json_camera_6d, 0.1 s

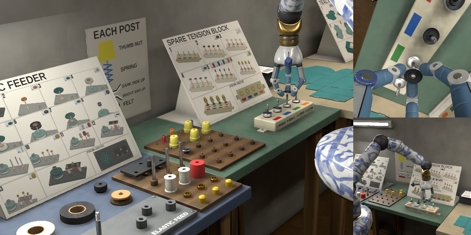R 351 -83 1735, 4 95 32, -75 -18 63, 22, tips 0 -19 147, 18 10 146, -16 9 147. Base. Camera 582, -4 -95 -32
{"arm": {"position": [0.351, -0.083, 1.735], "rotation": [-0.658, 0.266, -0.705, -0.752, -0.177, 0.635], "gripper": 0.022, "thumb": [0.000, -0.019, 0.147], "index": [0.018, 0.010, 0.146], "middle": [-0.016, 0.009, 0.147]}, "base": [0.000, 0.000, 0.000]}

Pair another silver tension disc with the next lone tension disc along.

{"arm": {"position": [0.352, -0.079, 1.737], "rotation": [-0.657, 0.267, -0.705, -0.752, -0.178, 0.634], "gripper": 0.007, "thumb": [0.000, -0.013, 0.145], "index": [0.012, 0.006, 0.144], "middle": [-0.011, 0.006, 0.144]}, "base": [0.000, 0.000, 0.000]}
